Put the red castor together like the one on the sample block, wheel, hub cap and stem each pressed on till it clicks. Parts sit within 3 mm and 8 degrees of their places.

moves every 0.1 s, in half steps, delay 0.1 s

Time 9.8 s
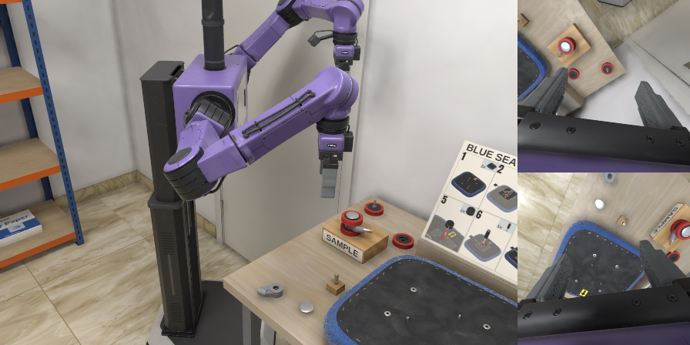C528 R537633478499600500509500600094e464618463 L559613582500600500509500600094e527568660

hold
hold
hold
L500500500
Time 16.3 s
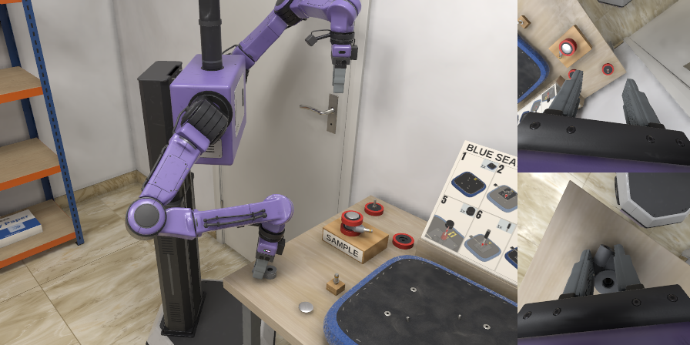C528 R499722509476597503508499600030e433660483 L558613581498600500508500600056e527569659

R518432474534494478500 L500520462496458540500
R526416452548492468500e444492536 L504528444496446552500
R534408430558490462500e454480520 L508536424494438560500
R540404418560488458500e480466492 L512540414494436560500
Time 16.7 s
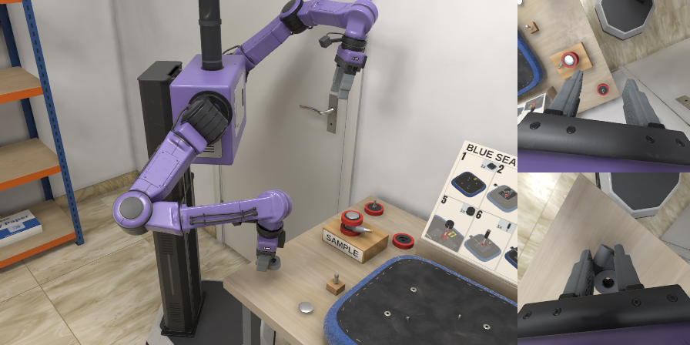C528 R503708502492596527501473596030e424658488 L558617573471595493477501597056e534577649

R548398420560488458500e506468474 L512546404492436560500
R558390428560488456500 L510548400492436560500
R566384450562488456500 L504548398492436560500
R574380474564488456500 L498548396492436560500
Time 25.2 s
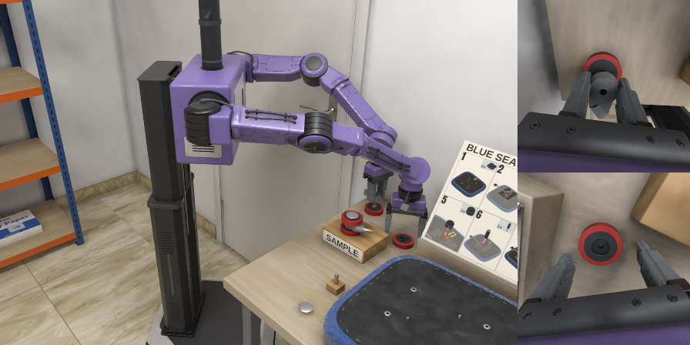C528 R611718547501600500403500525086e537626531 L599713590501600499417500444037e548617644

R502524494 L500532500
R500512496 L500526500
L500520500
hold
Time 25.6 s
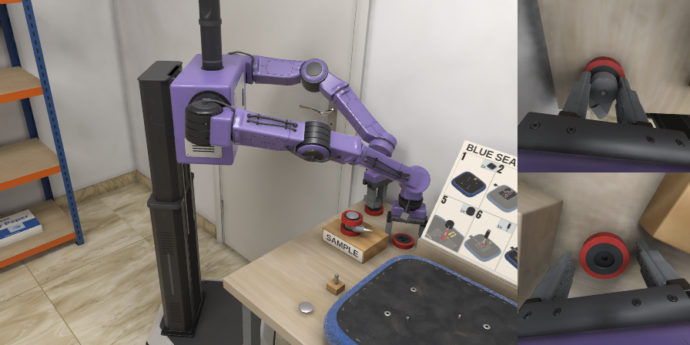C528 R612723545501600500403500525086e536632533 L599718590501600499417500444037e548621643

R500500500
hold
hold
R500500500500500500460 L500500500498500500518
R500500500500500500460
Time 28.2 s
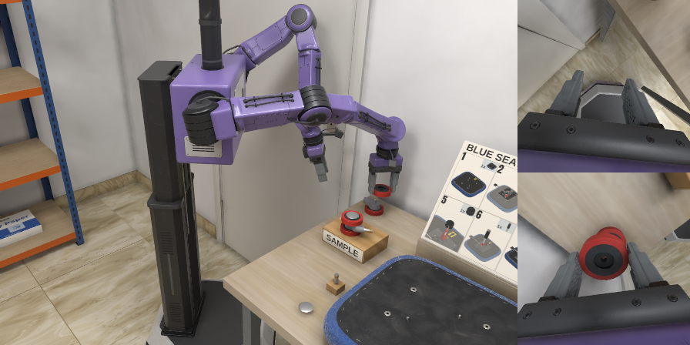C528 R600704589500600500401500486062e536614549 L558704615529595494482499402055e536579660

R492516516500492500500
hold
hold
hold
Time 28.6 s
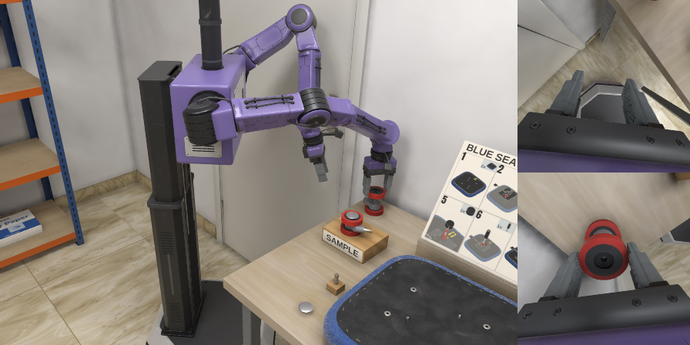C528 R599707591499600500402499481062e536616550 L558704615529595494482499402055e536579660

R500516496
R502530492502500498500
R502540494
R502534496
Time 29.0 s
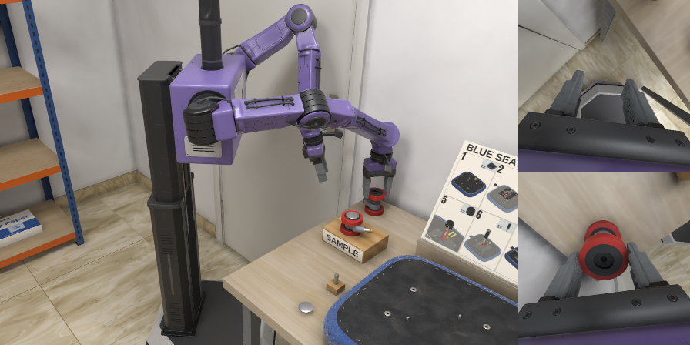C528 R599710591500600500402500481062e536617550 L558704615529595494482499402055e536579660

R500528500
R500526500
R500524500
R500530500
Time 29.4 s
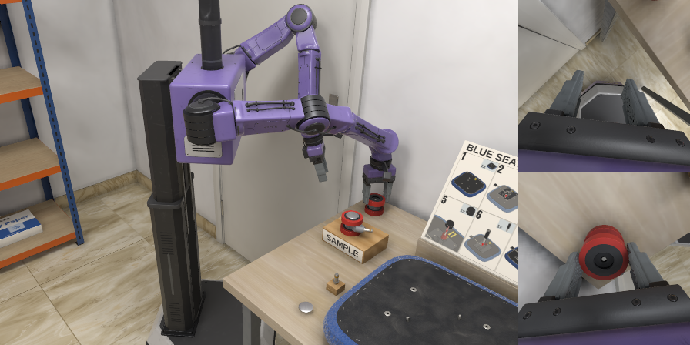C528 R599714591501600501402501481062e536622550 L557704615529595494482499402055e536579660

R500532500
R500528500
R500522500
R500516500
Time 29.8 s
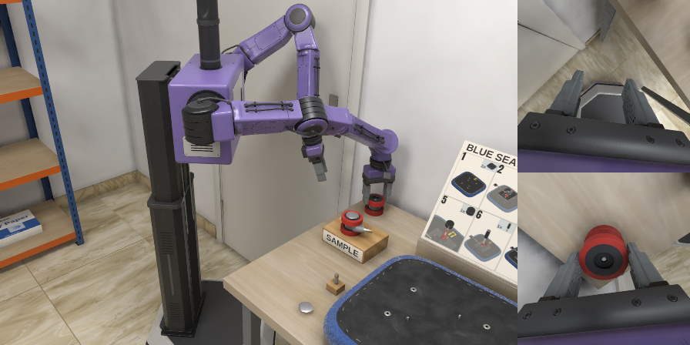C528 R599714591501600501402501481062e536622551 L557704615530595494482499402055e536579660

R500512500
R500508500
R500506500
hold
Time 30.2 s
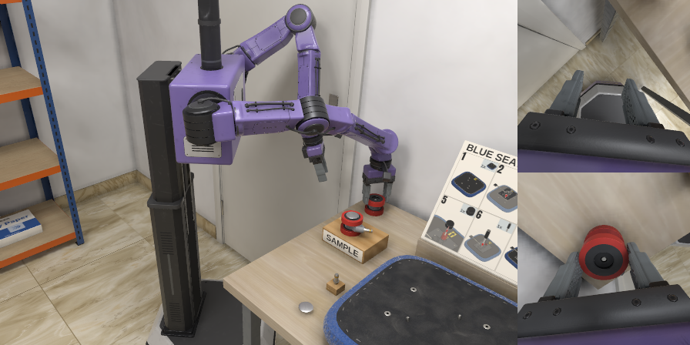C528 R599714591501600501402501481062e536621550 L557704615529595494482499402055e536579660

hold
R502500500
hold
hold
hold
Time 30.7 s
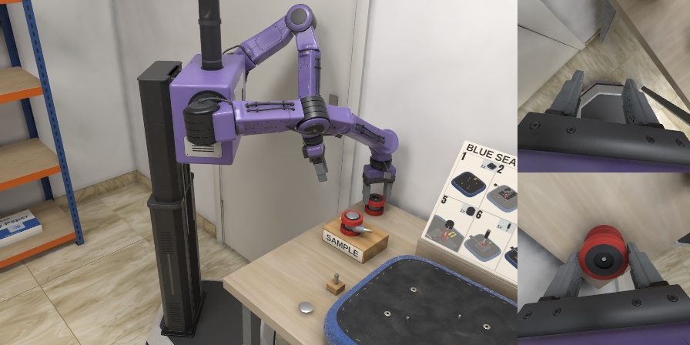C528 R599714591500600501402501481062e536621550 L558704615529595494482499402055e536579660

hold
R498500500500500500519
hold
hold
R500500500
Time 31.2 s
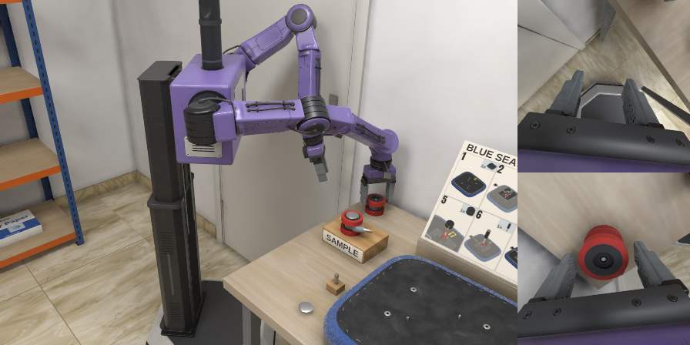C528 R599714591501600501402501481081e536621550 L558704615529595494482499402055e536579660

hold
R498486496
R492462488
R478436462
R456420428
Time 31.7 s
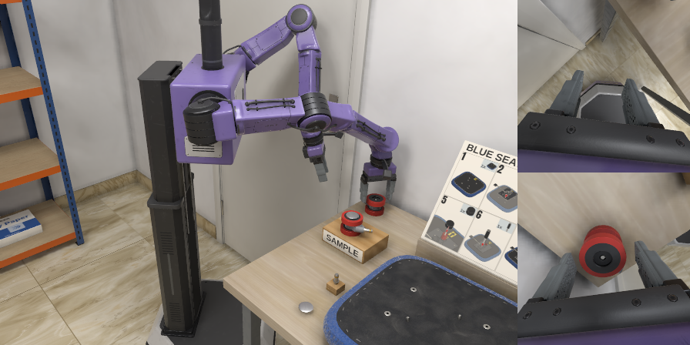C528 R599711589501600501402501481081e536618549 L558704615529595494482499402055e536579660

R438414400
R426414386
R422422380
R420430376e438402396
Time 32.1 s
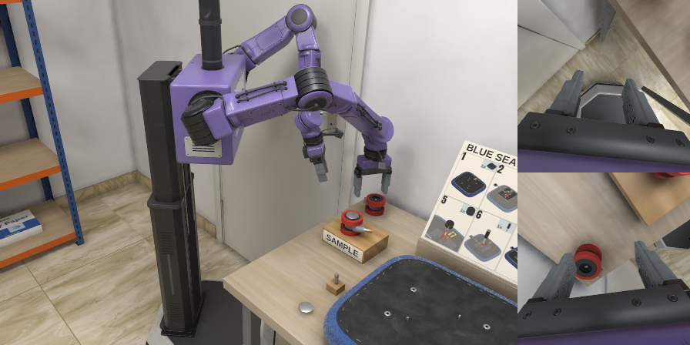C528 R586694570502600501402502481081e531592526 L558704615529595494482499402055e536579660

R420444372498500504500
R418454368
R416468364
R414482362
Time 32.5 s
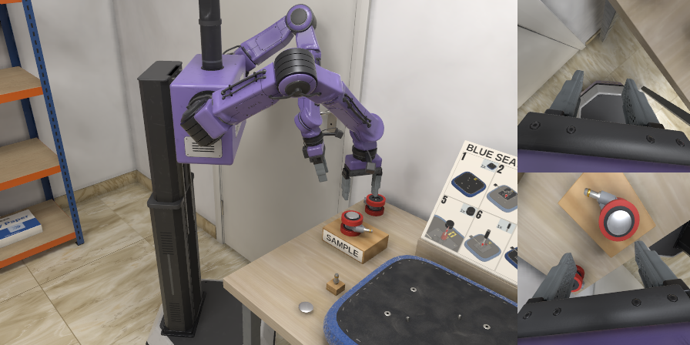C528 R572685547501600501402501481081e517578508 L558704615529595494482499402055e536579660

R414500362498498502500e416474412
R416514362e416484420
R418526364e420496428
R420538364e426506432
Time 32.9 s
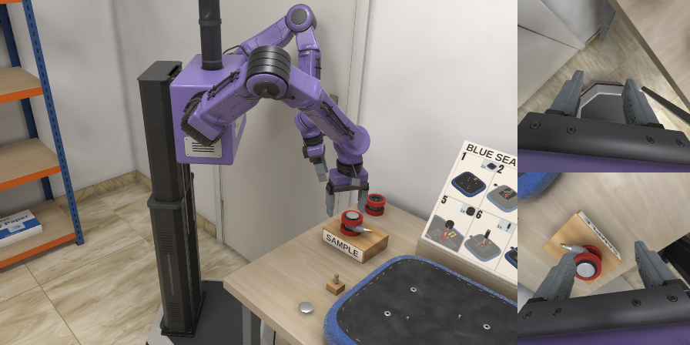C528 R557686522501600501402501480081e502575492 L558704615529595494482499402055e536579660

R422552368
R424562370
R424574374
R428580376
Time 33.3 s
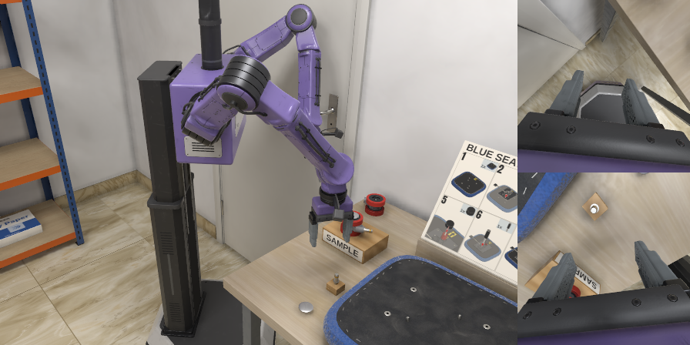C528 R544696499501600501402501480081e490579481 L558704615529595494482499402055e536579660

R432580384
R440576396
R450564416
R462548436
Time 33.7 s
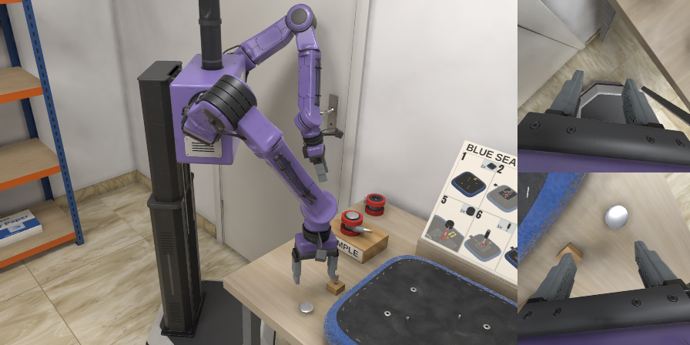C528 R533710481500600501402501481081e485587474 L558704615529595494482499402055e536579660

R476528458
R488512478498500502500
hold
hold
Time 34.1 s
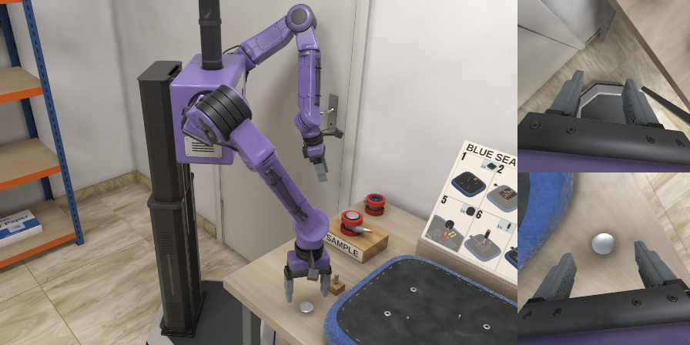C528 R530714475500600500402500480081e483589472 L558704615529595494482499402055e536579660

R500504500500500500475
R500518500e514508500
R500532498500498500500e520520498
R502542498
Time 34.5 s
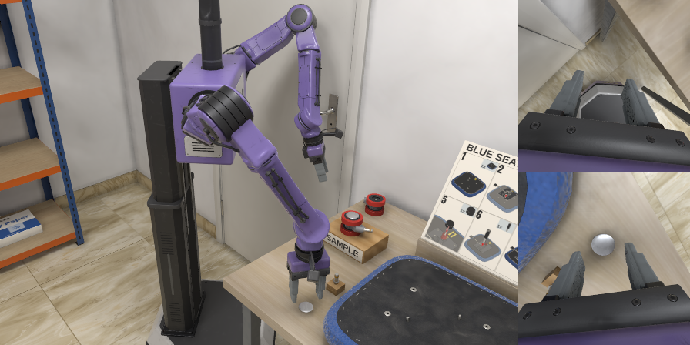C528 R530716475500600500402500480056e485591472 L557704615529595494482499402055e536579660

R502542498
R500534500
R500524500
R500514502
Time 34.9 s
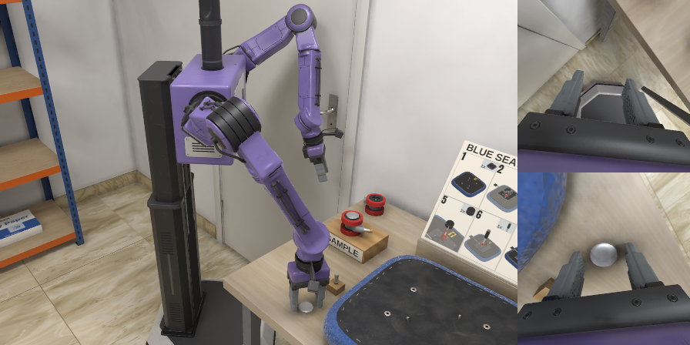C528 R530722475499600500402499479056e488595471 L558704615529595494482499402055e536579660

R500506500
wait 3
R500498500
hold
hold
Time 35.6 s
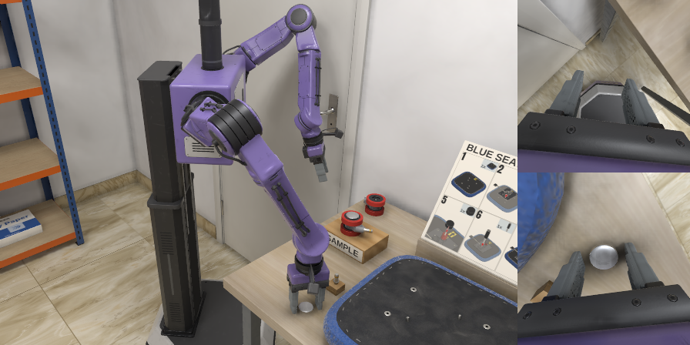C528 R530723475500600500402500480056e488596471 L558704615529595494482499402055e536579660

hold
R500498500500500500460
R500498500500500500460
R500498500500500500460
R500500500500500500490
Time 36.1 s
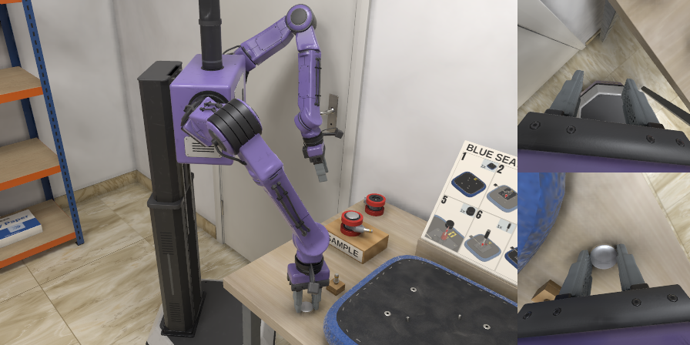C528 R530723475500600500402500480036e488596471 L558704615529595494482499402055e536579660

R500496502500500500490
R506478514500500500490
R514452530
R530426560
R544410588
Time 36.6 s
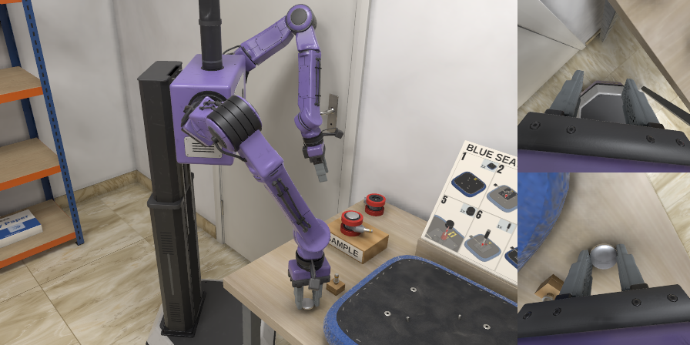C528 R532718478500600500402500480036e488591473 L558704615529595494482499402055e536579660

R554406610500500500500
R558408618
R560416620e534454548
R562422624
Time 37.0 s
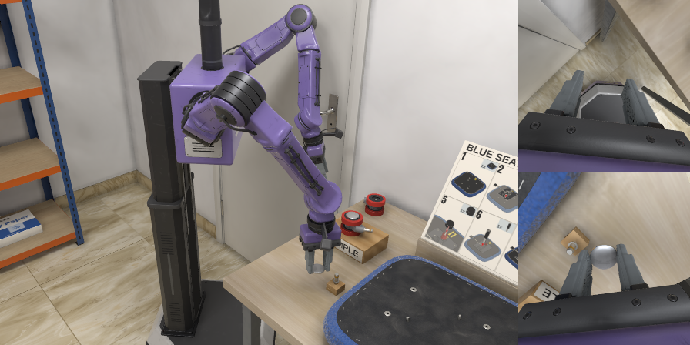C528 R540704494500600499402500480036e491583479 L558704615529595494482499402055e536579660

R566432626
R570440632
R574452634
R578462636
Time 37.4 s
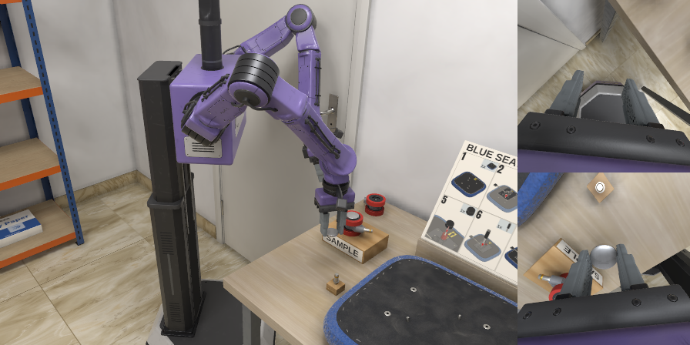C528 R553690519500600499402499480035e502576492 L558704615529595494482499402055e536579660

R580478636e580506582
R582490638
R584506636
R586516636
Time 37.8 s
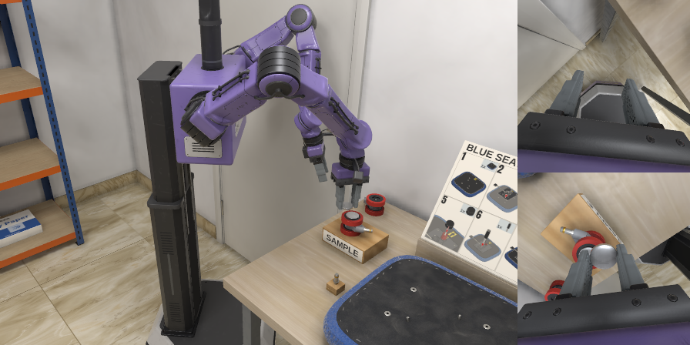C528 R567686543499600499402499480035e517579507 L558704615529595494482499402055e536579660

R586530632
R586542630
R584554626
R584560622
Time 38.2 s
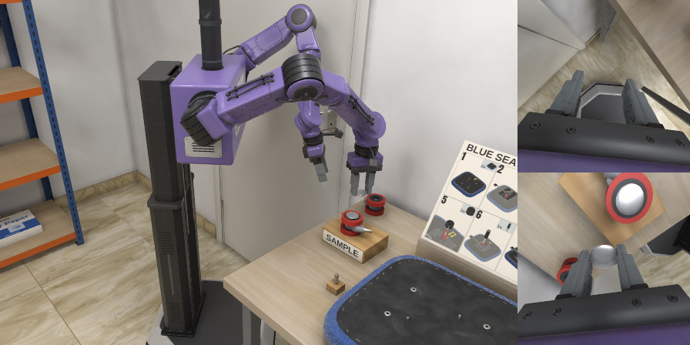C528 R580690564499600499402499479035e528587521 L558704615529595494482499402055e536579660

R576562610
R568558594
R552548572
R538534554
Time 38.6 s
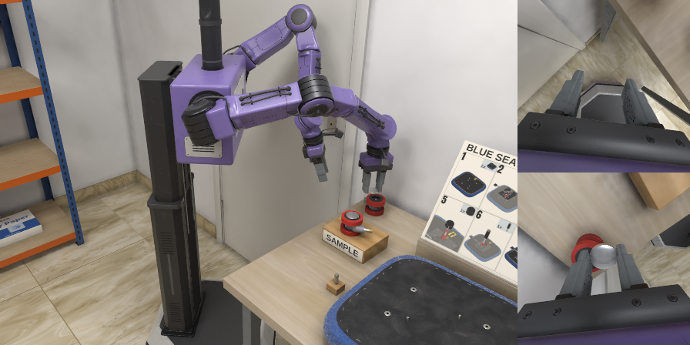C528 R595702586499600499402499479035e536609543 L558704615529595494482499402055e536579660

R522520530500500496500
hold
hold
hold
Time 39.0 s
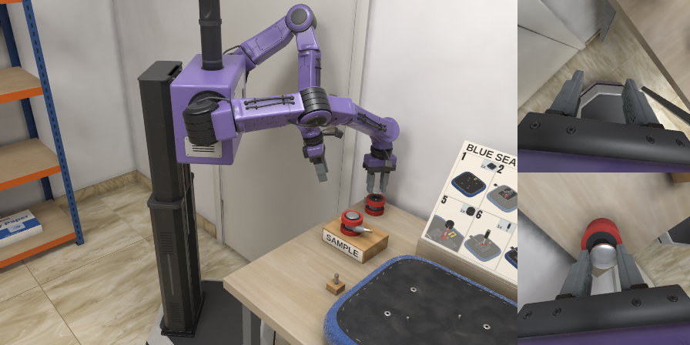C528 R599705591500600499402500479035e536614548 L558704615529595494482499402055e536579660

hold
hold
R502512498502500500500
R504526496502500502500
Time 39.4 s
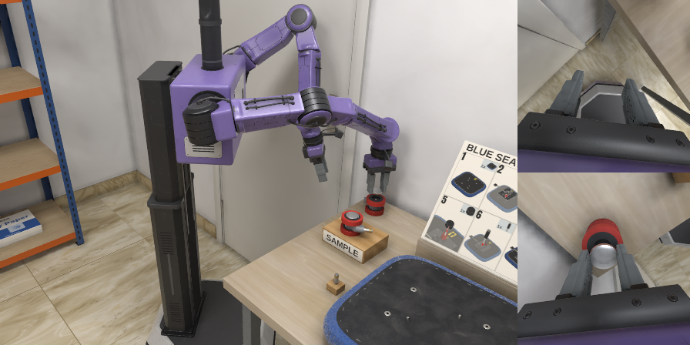C528 R599705591501600499402500479035e536614548 L558704615529595494482499402055e536579660

R504534496
R502530498
R502522500
R500518500
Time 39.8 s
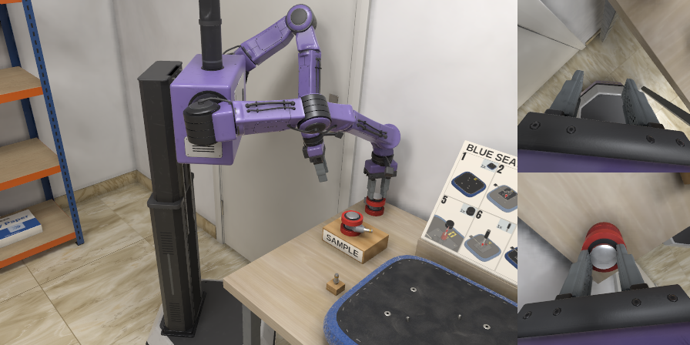C528 R599711591499600500402500479035e536620549 L558704615529595494482499402055e536579660

R500516500
R500520500
hold
R500518500
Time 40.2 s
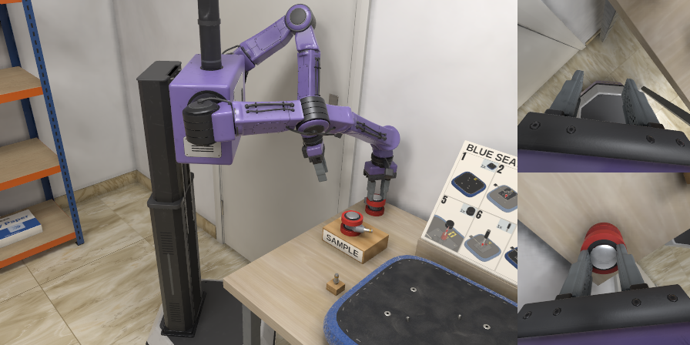C528 R599711591500600500402500479035e536621549 L557704615529595494482499402055e536579660

R500514500
R500510500
R500506500
R500502500
hold
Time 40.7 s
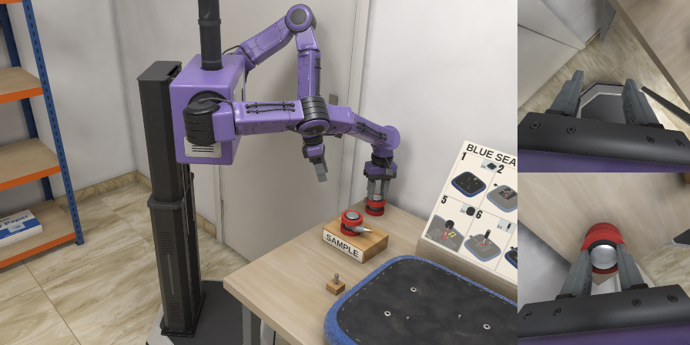C528 R599711591499600500402499479035e536621549 L557704615529595494482499402055e536579660

hold
R500500500
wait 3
R500500500500500500518 L500500500500500500531
hold
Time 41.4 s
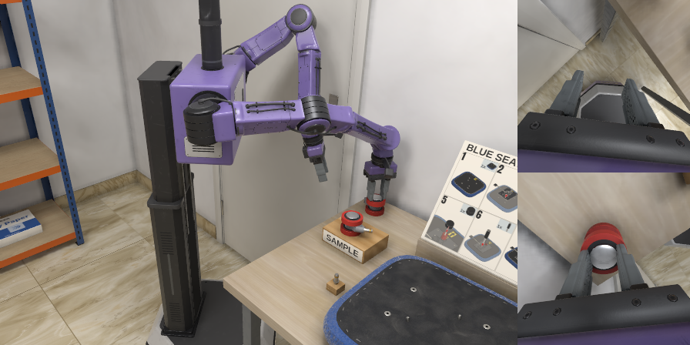C528 R599711591499600500402499479035e536620549 L558704615529595494482499402055e536579660

hold
hold
L500500498
R498486494500494502500 L504496484502502502500
R494468486502484504500 L510490466502502506500
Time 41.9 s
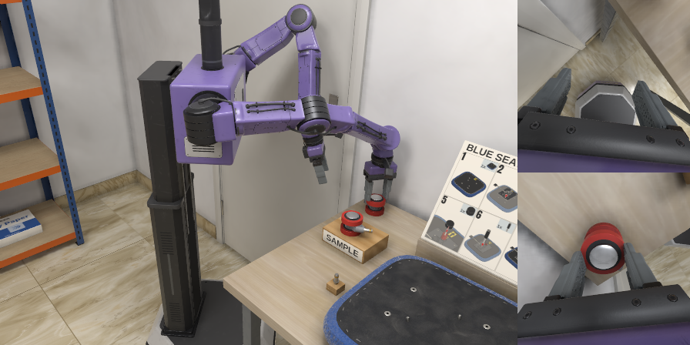C528 R599711591499600500402499479053e536620549 L558704615529595494482499402086e536579659

R486448464504464512500 L516480438504504510500
R476438438506444522500 L518472418504504514500
R470432410506432528500 L524468406504504514500
R464428390508428530500 L534468406502504514500
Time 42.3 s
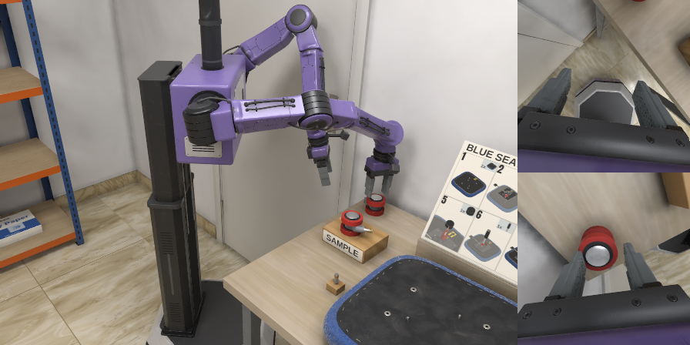C528 R597704585493600501408494461053e537614543 L560701606524597496480500402086e536579655

R460432378508428530500 L550474416502504512500
R456436370508428530500 L566480428502504514500
R450448366506430530500 L582492450504506514500
R446458362506432530500 L594504472502506514500
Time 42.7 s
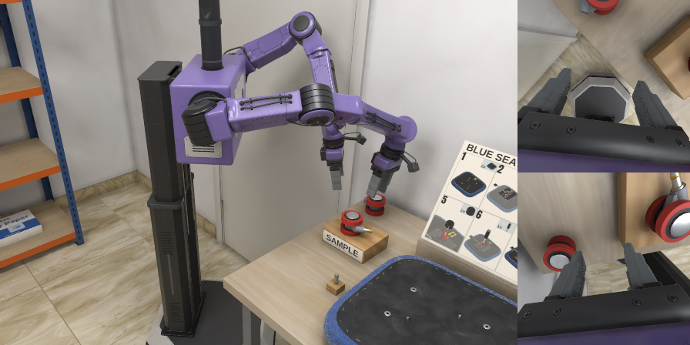C528 R590690562474597498440483422053e535603526 L570696589515599497478501402086e541588650

R440474362506432528500e478462440 L598518496502506512500
R436486362506432528500 L598526514502504510500
R430500364504432528500 L588532522502504510500
R426510366504432530500 L576534524502504510500
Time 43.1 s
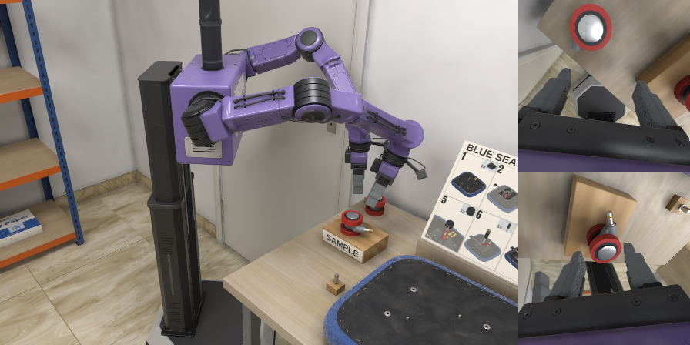C528 R579686538462592489480480404053e530597515 L587699588506600499475500403086e546601648

R422524368504432530500 L558534516502504508500
R422536372506430530500 L542530510502502506500
R422548380506428530500 L524520504
R424554388506426530500
